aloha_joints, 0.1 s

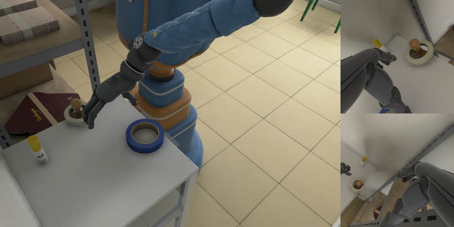R joints 148 4 -96 104 -74 82 -83, 359 69 388, 0 0 -100, 100 0 0, 96, tips 17 -13 122, 29 106 124, 6 107 125, -18 107 121. L joints -47 121 23 133 32 -40 89, 429 277 73, 1 -1 -100, -98 22 -1, 96, tips 17 24 116, 30 -116 119, 6 -118 118, -19 -117 115. Torso joints 393. Camera 686 777 633, -49 -50 -72, -75 66 5
[-0.828, 2.116, 0.404, 2.329, 0.562, -0.702, 1.545, 1.00, 0.017, 0.024, 0.116, 0.030, -0.116, 0.119, 0.006, -0.118, 0.118, -0.019, -0.117, 0.115, 2.587, 0.078, -1.677, 1.814, -1.296, 1.424, -1.442, 1.00, 0.017, -0.013, 0.122, 0.029, 0.106, 0.124, 0.006, 0.107, 0.125, -0.018, 0.107, 0.121, 0.393]

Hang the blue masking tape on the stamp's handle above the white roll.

[-0.552, 1.957, 0.100, 2.361, 0.591, -0.606, 1.337, 0.99, 0.017, 0.025, 0.116, 0.030, -0.119, 0.116, 0.006, -0.118, 0.118, -0.019, -0.117, 0.115, 2.590, 0.079, -1.674, 1.811, -1.294, 1.428, -1.446, 1.00, 0.017, -0.013, 0.122, 0.029, 0.106, 0.124, 0.006, 0.107, 0.125, -0.018, 0.107, 0.121, 0.391]
